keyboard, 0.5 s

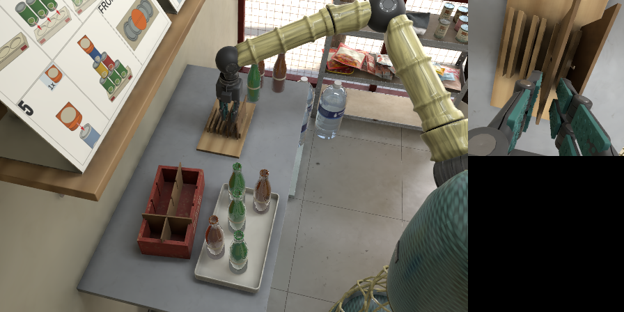R -14 1053 1058, 0 100 0, 97 0 -24, 22. Camera 1167, 0 77 63, 100 0 0

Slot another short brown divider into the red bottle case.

> f8 x22
